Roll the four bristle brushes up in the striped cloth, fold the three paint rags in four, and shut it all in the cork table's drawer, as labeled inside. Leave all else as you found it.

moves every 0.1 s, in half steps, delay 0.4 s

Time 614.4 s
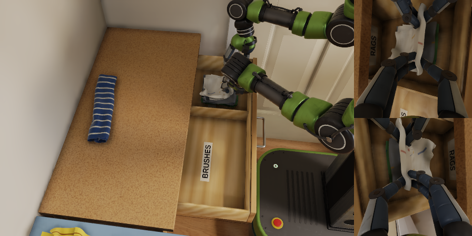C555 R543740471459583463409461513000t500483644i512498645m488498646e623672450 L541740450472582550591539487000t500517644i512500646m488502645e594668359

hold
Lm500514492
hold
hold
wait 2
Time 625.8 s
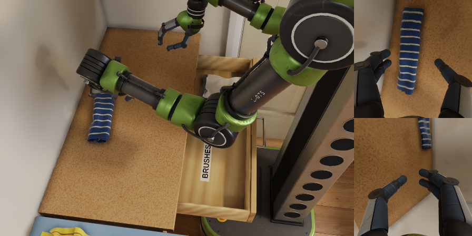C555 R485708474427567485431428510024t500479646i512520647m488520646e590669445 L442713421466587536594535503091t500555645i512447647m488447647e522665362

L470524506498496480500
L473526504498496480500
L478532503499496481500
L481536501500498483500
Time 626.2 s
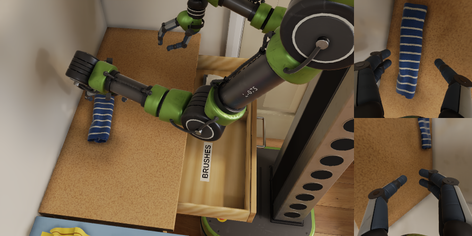C555 R485708474427567485431428510024t500479646i512520647m488520646e590669445 L437717422474590535597526505091t500555645i512447647m488447647e514662365

L487536502501500487500
L493528500500500490500
L497518500501500494500
hold
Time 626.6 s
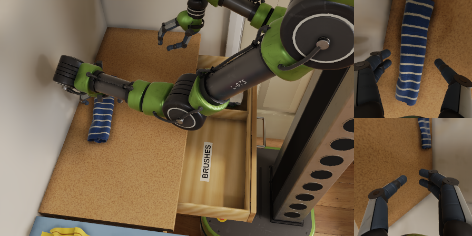C555 R485708474427567485431428510024t500479646i512520647m488520646e590669445 L433722423484593533599515506091t500555645i512447647m488447647e504655369

hold
hold
hold
hold
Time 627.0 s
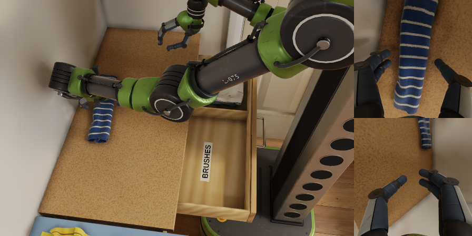C555 R485708474427567485431428510024t500479646i512520647m488520646e590669445 L432726423489594533599509506091t500555645i512447647m488447647e497650371

L502502499
L502506499
L502508499
L502508499
L502506499
L502506499
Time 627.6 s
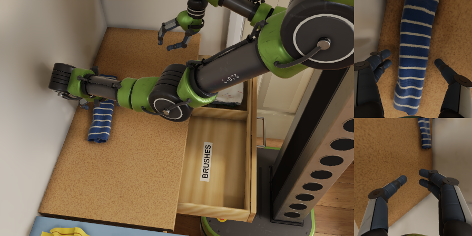C555 R485708474427567485431428510024t500479646i512520647m488520646e590669445 L431727423489594534599509506091t500555645i512447647m488447647e497650371

L502504499
L502502499
hold
L502500499
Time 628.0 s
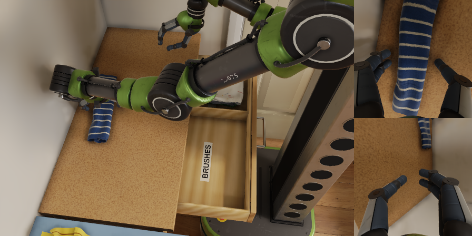C555 R485708474427567485431428510024t500479646i512520647m488520646e590669445 L432728423489594534599509506091t500555645i512447647m488447647e496649371

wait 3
Lt500491500i500508500m500508500
L504498499499500498500t500488500i500512500m500512500
L507500500500500497500t500487500i500512500m500512500
Lt500488500i500512500m500512500
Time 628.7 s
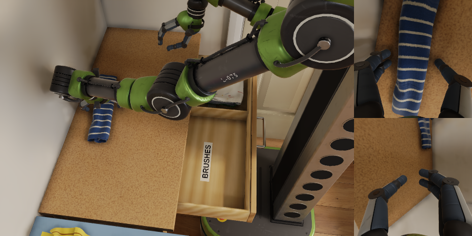C555 R485708474427567485431428510024t500479646i512520647m488520646e590669445 L431729423489594534599509506091t500555645i512447647m488447647e496649371

L507500500t500488500i500512500m500512500
Lt500488500i500512500m500512500
L506500498500500497500t500488500i500512500m500512500
L506500498t500488500i500512500m500512500
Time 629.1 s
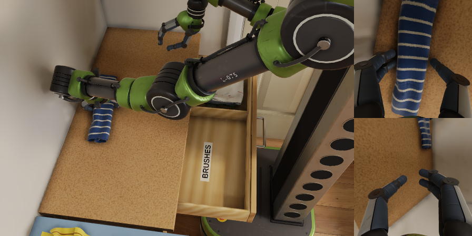C555 R485708474427567485431428510024t500479646i512520647m488520646e590669445 L432729424491594534599508506066t500542645i512459647m488459647e495648371

L506500498t500488500i500512500m500505500
L507500500t500496499i500502499m500505499
L507500500500500497500t500491497i500507498m500509498
L507498500t500490497i500508498m500511498
